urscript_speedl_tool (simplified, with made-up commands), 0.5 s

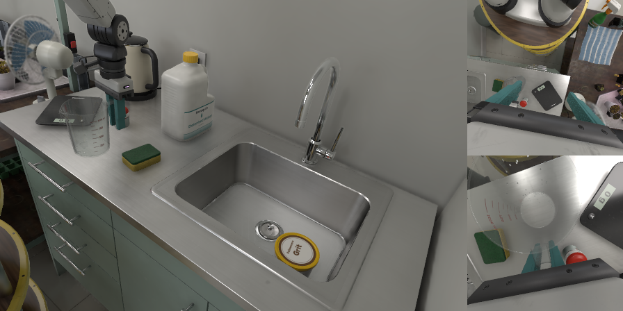R -281 471 806, 0 100 0, -77 0 63, 20. L -534 144 747, 0 100 0, -78 0 63, 110. Camera 681, 7 56 83, 99 -12 0

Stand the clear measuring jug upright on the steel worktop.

right: speedl(in_tool([0.000, 0.000, -0.001, 0.00, 0.00, 0.00]), a=5)
right: rq_move(114)
left: speedl(in_tool([0.000, 0.000, 0.000, 0.00, 0.00, 0.00]), a=5)
left: rq_move(0)
